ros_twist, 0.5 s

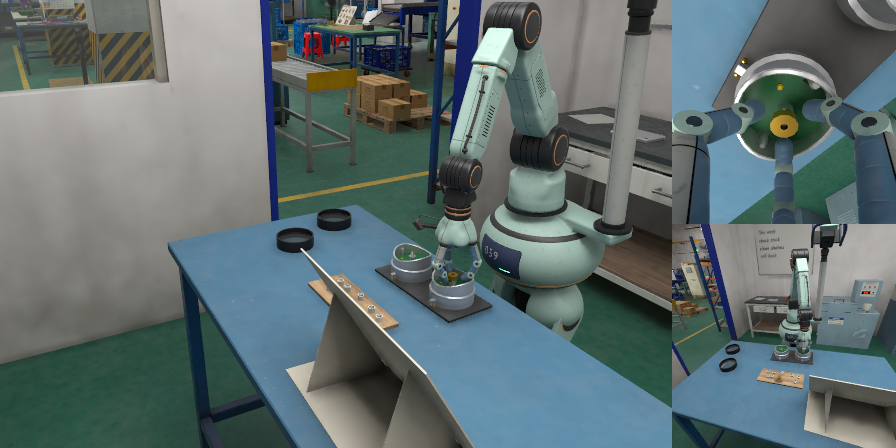R 353 118 79, 0 0 -100, -99 -14 0, 38, tips 0 -27 146, 23 14 146, -23 13 146. Base. Camera 1201 1089 749, -44 -81 -39, -88 48 0

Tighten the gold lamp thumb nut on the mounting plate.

twist: {linear: {x: 0.000, y: 0.000, z: 0.000}, angular: {x: 0.00, y: 0.00, z: 0.05}}
gripper: {position: 0.030}
thumb: {thumb_x: 0.000, thumb_y: 0.008, thumb_z: 0.000}
index: {index_x: -0.008, index_y: -0.004, index_z: 0.000}
middle: {middle_x: 0.007, middle_y: -0.004, middle_z: 0.000}
cmd_vel: {linear: {x: 0.000, y: 0.000}, angular: {z: 0.000}}
